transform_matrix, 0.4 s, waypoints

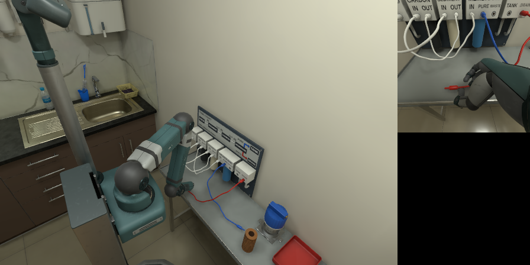R 385 218 871, 7 63 -77, 95 -27 -13, 12, tips 17 28 107, 17 66 108, 6 44 74. Base. Camera -49 -564 1933, 45 67 -59, 84 -55 3
matrix: 0.296 0.952 0.073 0.385 0.723 -0.273 0.634 0.218 0.624 -0.135 -0.770 0.871; gripper: 0.012; thumb: 0.017 0.028 0.107; index: 0.017 0.066 0.108; middle: 0.006 0.044 0.074
base: 0.000 0.000 0.000

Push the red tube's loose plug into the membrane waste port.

matrix: 0.116 0.990 0.084 0.416 0.797 -0.143 0.586 0.243 0.592 -0.001 -0.806 0.833; index: 0.017 0.067 0.107; middle: 0.006 0.044 0.075
